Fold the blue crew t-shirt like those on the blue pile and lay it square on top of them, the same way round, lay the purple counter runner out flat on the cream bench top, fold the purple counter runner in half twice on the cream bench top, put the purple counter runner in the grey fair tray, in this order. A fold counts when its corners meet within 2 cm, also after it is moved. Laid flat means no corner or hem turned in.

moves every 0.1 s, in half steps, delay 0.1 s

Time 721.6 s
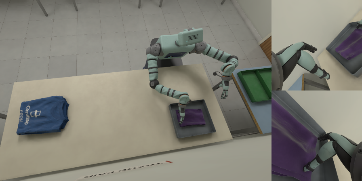C566 R619792316497597477491477403081t512486601i518595601m503595602e564777391 L689742355501596473495527596081t512510603i518413605m503411605e737738436

R498500508498502500500t501497498
R500502508498502500500t501496498
R500502508t501495498
R500500508498502500500
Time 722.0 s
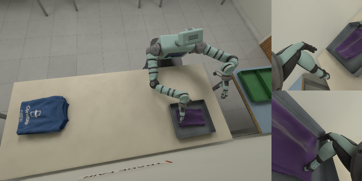C566 R619792317497597476489476404081t512486601i518595601m503595602e564777391 L689742355501596473495528596081t512510603i518413605m503411605e737738436

Rt502495498
R500500506t502495498
R500500506500502500500t502495498
hold
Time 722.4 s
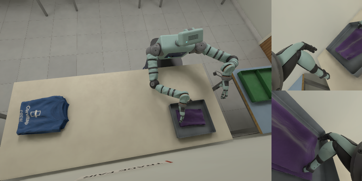C566 R619792318497597476488476404081t513483599i518595601m503595602e564778391 L689742355501596473495527596081t512510603i518413605m503411605e737738436

Rt501497499
hold
Rt501499500
hold
hold
hold
Rt501499500
Rt501500500
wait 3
Rt500501500
hold
hold
R498500502
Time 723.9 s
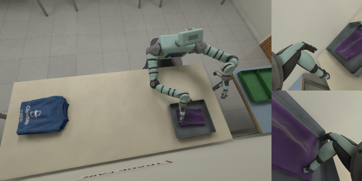C566 R620792318497597476488476404081t513483599i518595601m503595602e565778391 L689742355501596472495528596081t512510603i518413605m503411605e737738436

hold
hold
Rt501501500
hold
hold
Rt501502501
hold
hold
hold
hold
Rt502501501
hold
hold
Rt503502501
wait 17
Rt503503501
hold
hold
hold
hold
hold
Rt502501500
hold
hold
hold
hold
hold
hold
hold
hold
hold
hold
hold
hold
Rt502501501
hold
hold
hold
hold
hold
hold
hold
hold
hold
Rt502501500
hold
hold
hold
hold
hold
hold
hold
hold
hold
hold
hold
hold
hold
Rt502501501
hold
hold
hold
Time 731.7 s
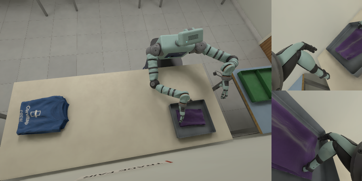C566 R620792318497597477488476404081t514484600i518595601m503595602e564778391 L689741355501596472495528596081t512510603i518413605m503411605e737738436

hold
hold
hold
Rt502501500
hold
hold
hold
hold
hold
hold
hold
Rt502500500
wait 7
R498496502
R498490502
R498486502
R498484502t500500501
